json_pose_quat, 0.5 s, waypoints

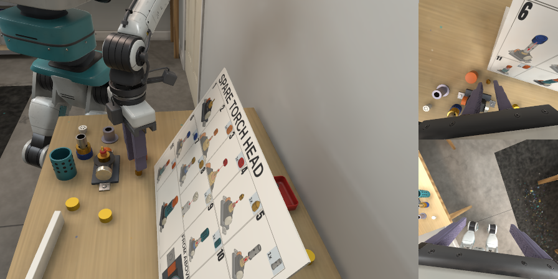R 439 -30 279, 0 0 -100, 0 -100 0, 128. L 419 533 47, 0 0 -100, 59 80 0, 32. Base. Camera 880 829 547, -75 -21 -63, -32 95 6
{"right": {"position": [0.439, -0.030, 0.279], "rotation": [0.000, -1.000, 0.000, 0.000], "gripper": 0.128}, "left": {"position": [0.419, 0.533, 0.047], "rotation": [0.002, -0.313, -0.950, -0.002], "gripper": 0.032}, "base": [0.000, 0.000, 0.000]}

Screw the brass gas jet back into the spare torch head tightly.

{"left": {"position": [0.419, 0.533, 0.016], "rotation": [0.001, -0.313, -0.950, 0.000]}}
